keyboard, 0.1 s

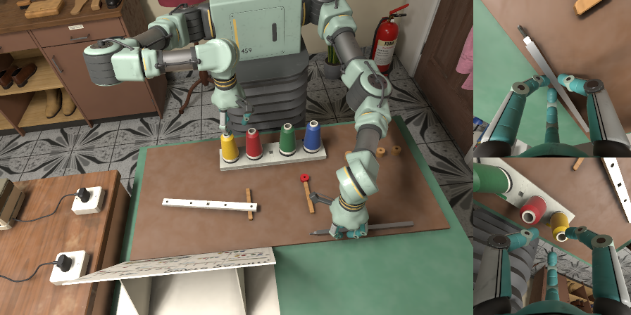R -94 695 718, 0 100 1, -99 0 -13, 49, tips 0 -33 146, 28 16 147, -28 16 147. L 192 853 424, 0 100 0, -5 0 100, 16, tips 0 19 147, 10 -6 148, -15 -9 146. Base. Camera 878, -9 76 64, 99 12 0

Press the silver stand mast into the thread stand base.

L> x16 thumb 0 -7 -2 index -4 3 -6 middle 9 5 -5
